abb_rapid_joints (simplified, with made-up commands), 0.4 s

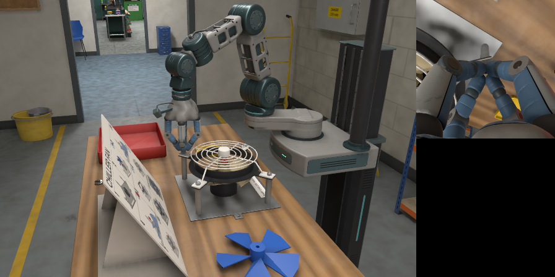R joints 18 -42 10 110 1 60 128, 534 90 126, 0 -1 -100, -25 -97 1, 6, tips 0 -13 157, 13 0 158, 0 12 158, -13 0 158. Torso joints 589. Base. Camera 723 1159 597, -23 -90 -38, -97 25 -1
MoveAbsJ [17.8,-42.3,10.2,110.3,0.8,59.7,128.1], v10, fine, tool0;
g_MoveTo 6.0;
Set_thumb [0.0,-12.6,157.1];
Set_index [12.7,0.0,157.7];
Set_middle [0.0,12.4,157.6];
Set_ring [-12.6,0.0,157.7];
Set_torso [588.6];
Set_base [0.0,0.0,0.0];

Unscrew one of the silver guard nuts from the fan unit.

MoveAbsJ [12.3,-34.5,8.9,113.2,0.0,58.2,167.1], v80, fine, tool0;
g_MoveTo 3.9;
Set_thumb [0.0,-12.1,156.7];
Set_index [11.8,0.0,157.4];
Set_middle [0.0,11.3,157.0];
Set_ring [-11.3,0.0,157.6];
